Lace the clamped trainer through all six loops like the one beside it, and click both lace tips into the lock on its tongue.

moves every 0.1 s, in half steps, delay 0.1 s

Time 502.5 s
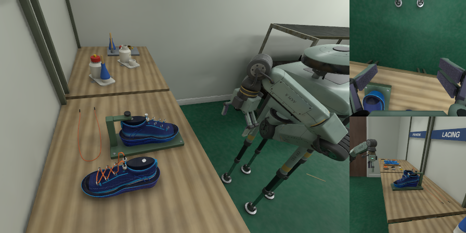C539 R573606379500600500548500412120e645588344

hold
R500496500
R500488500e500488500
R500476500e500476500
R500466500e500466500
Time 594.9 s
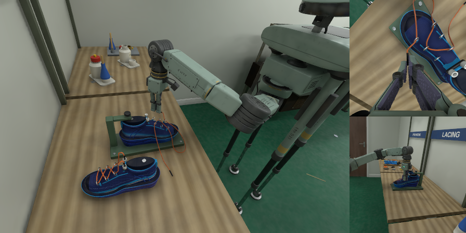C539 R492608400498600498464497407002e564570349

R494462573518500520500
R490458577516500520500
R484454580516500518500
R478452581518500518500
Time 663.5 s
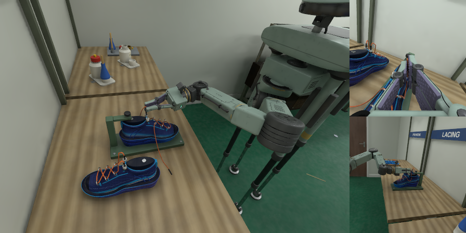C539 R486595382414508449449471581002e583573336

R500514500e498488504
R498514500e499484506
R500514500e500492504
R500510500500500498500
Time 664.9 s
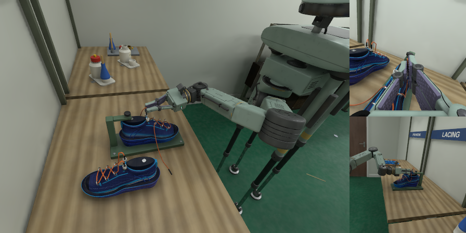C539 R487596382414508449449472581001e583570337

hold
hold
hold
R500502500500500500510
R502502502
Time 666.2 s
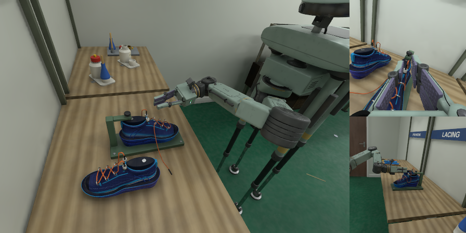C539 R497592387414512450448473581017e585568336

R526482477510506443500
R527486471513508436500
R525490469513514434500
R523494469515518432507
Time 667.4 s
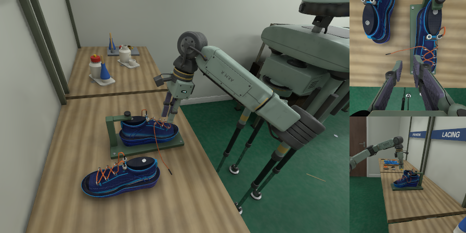C539 R506592366486599493473503596024e590566335

R506540445506554483500e508504495
R512552444501568494500e524520483
R518572444498586500500e538526476
R517588448498600502500e537536474
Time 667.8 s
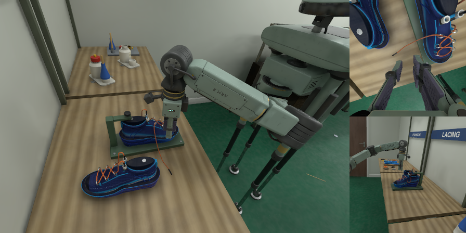C539 R507600354500600501513499599024e591568334

R510592465500592502500e530532479
R502592482500578500500e518536484
R495588492498564500500e505544487
R492580499500550500500e497546490
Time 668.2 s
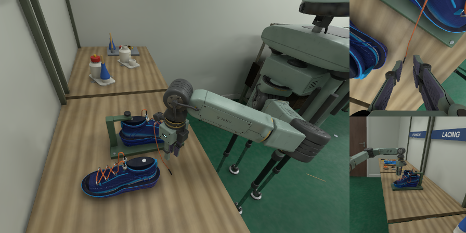C539 R510620346500600501571500570024e597575330

R494548501500528500500
hold
hold
R500498500
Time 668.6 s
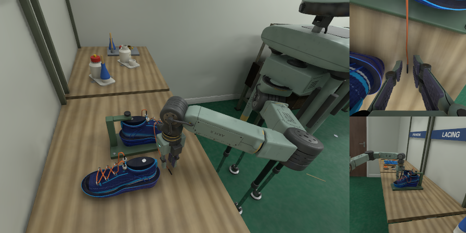C539 R508631346500600500586500551024e596581329

R500502500
R500514500500502500500
R500524502
R500526502500502500500
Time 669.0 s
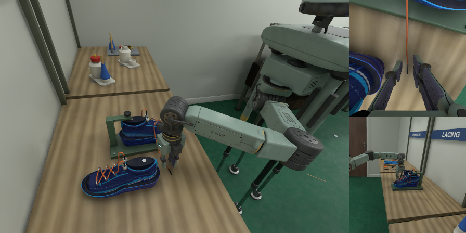C539 R508632346500600500586500551024e596582328

R500520502
R500514500
R500510500500500502486
R500512500
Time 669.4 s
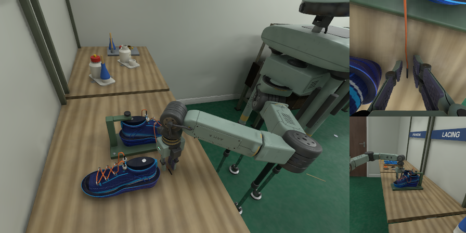C539 R508636346500600500586500550024e596584328

R500516500500500500476
hold
hold
R496514496
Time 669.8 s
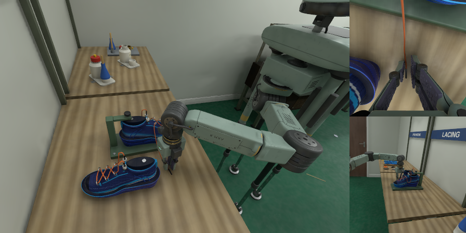C539 R509636347500600500586500550009e597584328

hold
hold
hold
hold
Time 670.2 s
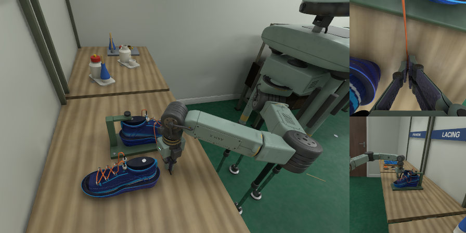C539 R509636347500600500586500550002e597584328

hold
hold
hold
hold
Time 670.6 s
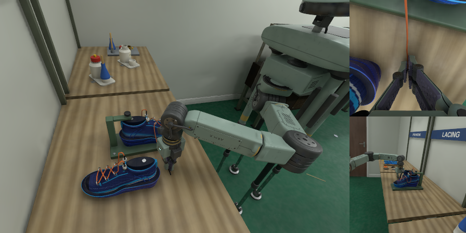C539 R509636347500600500586500550002e597584328

hold
R498492498
R498468498500496500500
R496430502500472500500
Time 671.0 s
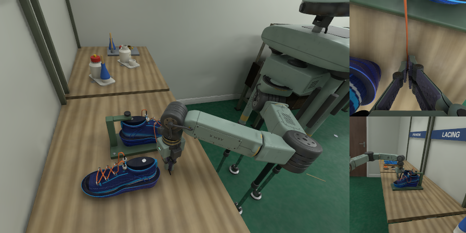C539 R508636346500600500586500550002e597584328

R493404509500446500500
R488392515500420500500
R484388524502402500500
R486394538502396500500
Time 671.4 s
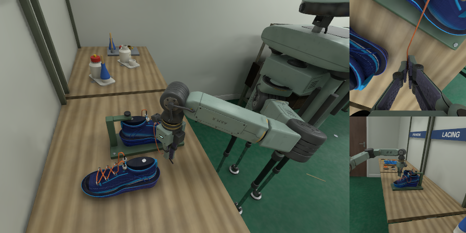C539 R507617348499600500562500578002e594573331

R487402548500396500500
R487418552500408500500
R488434554498420504500e485458530
R489452549494436521500e503480510
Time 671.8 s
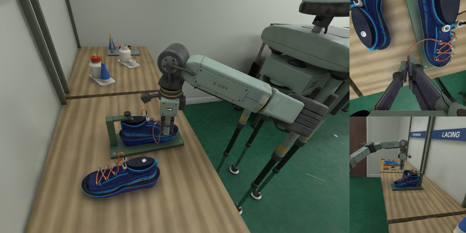C539 R504596357499600500493500600002e590557339

R488464543486448538500e521504490
R488474535481464548500e528524475
R485484530477476553500e525534471
R484490524475488553500e522534476
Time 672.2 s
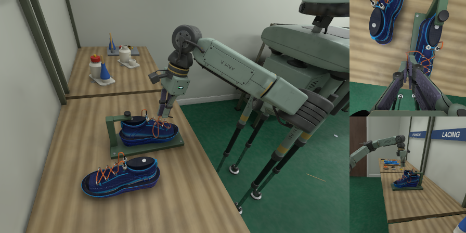C539 R501587367477596487455501589002e593557338

R484496520475496549500e520524482
R484500518475500547500e512534481
R484502516475500547500e506536483
R481504512473500547500e509522489
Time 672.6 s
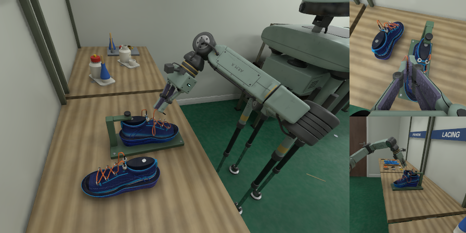C539 R498586372445577468450500586002e597563334

R481504512473500547500
R481504512479496548500
R477508508488492554500
R471512507502488560500
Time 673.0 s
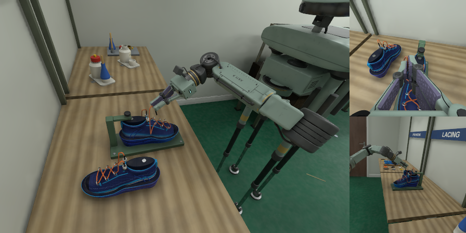C539 R494587374424546455449498586002e598567332

R470516503516488559500e468544497
R480520502514494539500e480530498
R494518501
R500510500
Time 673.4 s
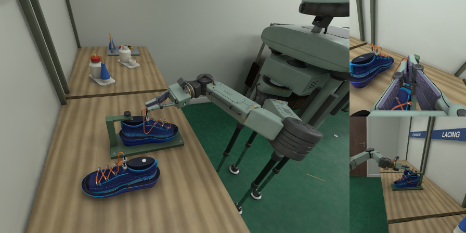C539 R488591375415518451448473581002e592575331

hold
hold
hold
hold
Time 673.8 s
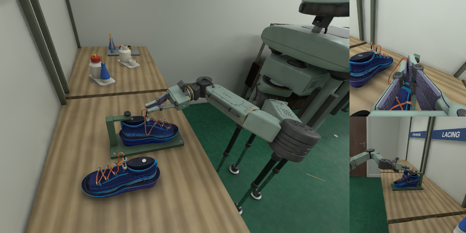C539 R488592375415517451448473581002e592576331

hold
hold
R500500500500498498500
R502502502497498490500
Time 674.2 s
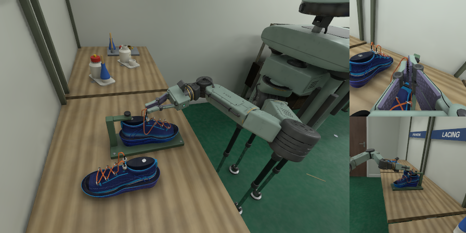C539 R488592375415517451448473581002e592575331

R504506504492500483500
R504506504494500485500
R502506500
R500504500500500498500
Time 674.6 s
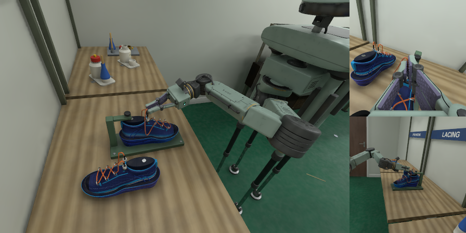C539 R489593376417523450445480581002e591573332

hold
R500500500
hold
hold
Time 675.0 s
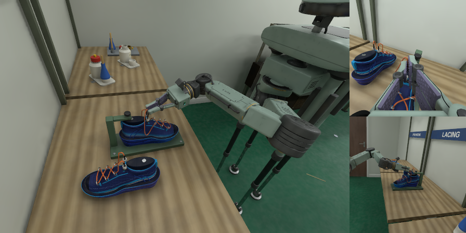C539 R489593376417524450445481581002e591573332

hold
R500504500
R498506500
R498506502
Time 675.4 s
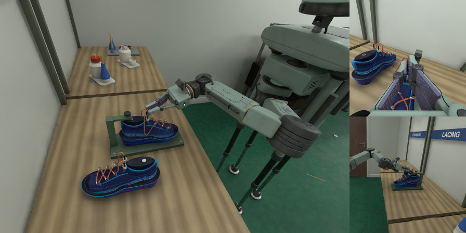C539 R489594376417524450445481581001e591573332

R498506502
R498506500
R498506500
R498508500
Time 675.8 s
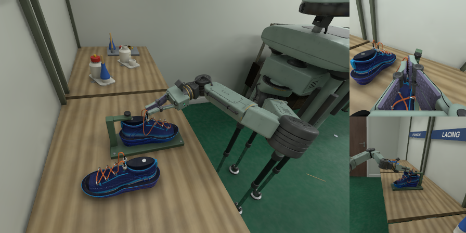C539 R489594376417523450445481581002e590573332

R498512500
R500514498
R500516500
hold
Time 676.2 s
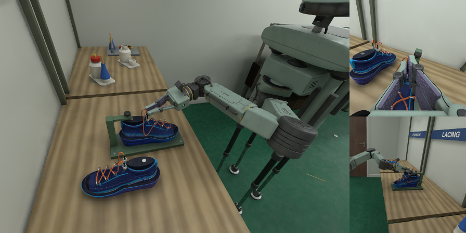C539 R488595376417523449445481581002e590574332

R498512500
hold
hold
hold
hold
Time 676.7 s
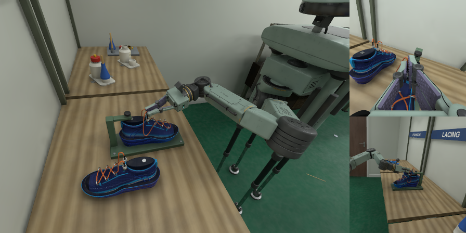C539 R488596376417523449445481581002e590574332

R500506500
R500502500
R500500500
R500498498
R500496498
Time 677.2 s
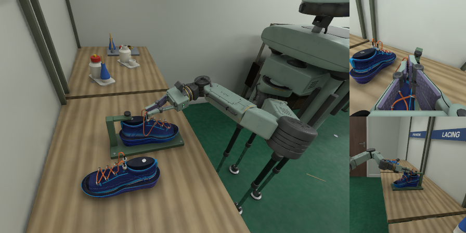C539 R488596376417524450445481581002e590574332

hold
R500498500
hold
hold
R500500500500500500510
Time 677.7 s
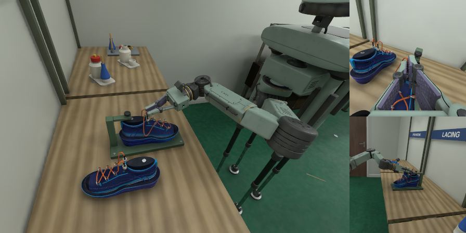C539 R488596376417524450445481581001e590574332

hold
R508498503
R517496510
R530486517e506482503
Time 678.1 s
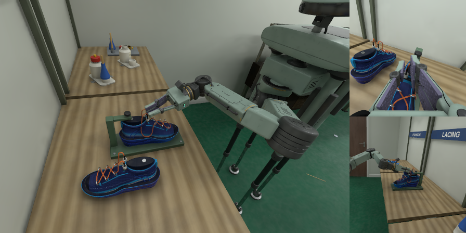C539 R490595376417524450445481581012e590574332

R539478522500500500528
R541474522499502494500
R538476516500504482500
R535480506500508462500
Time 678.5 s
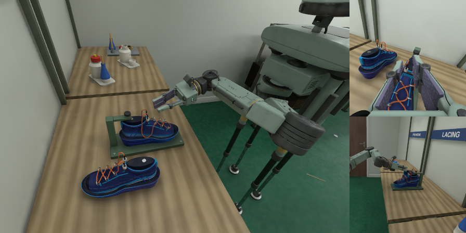C539 R497591381417527451446483582026e592570333

R532484499504512443540
R532484499514512438540
R530480503520510442540
R529474505525506447537
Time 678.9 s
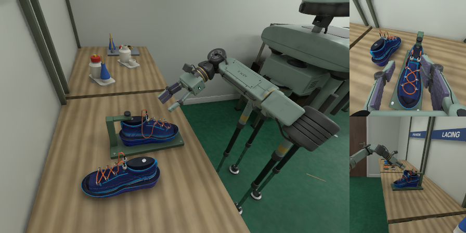C539 R505587381431560460448498586060e598565333

R527466507527502451500
R527458509529498453500
R525460509526498457500
R517474506515500472500
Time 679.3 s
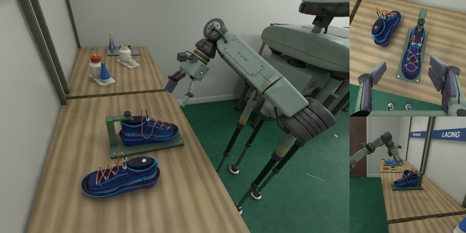C539 R511579383457587476450499586092e595561336

R504492502505500489500
hold
hold
R500500500
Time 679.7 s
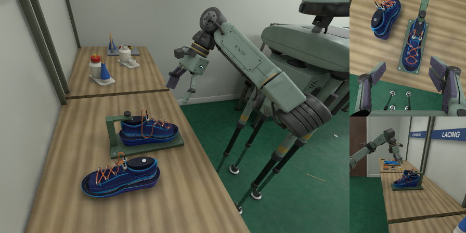C539 R512577383465591480450500586092e592559338

hold
hold
hold
hold
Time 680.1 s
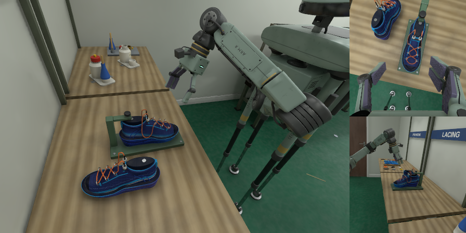C539 R512577383465591480450500586092e592559338

hold
hold
hold
hold
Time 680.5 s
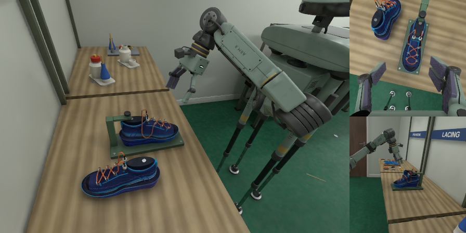C539 R512577383464591480450500586092e592559338

done
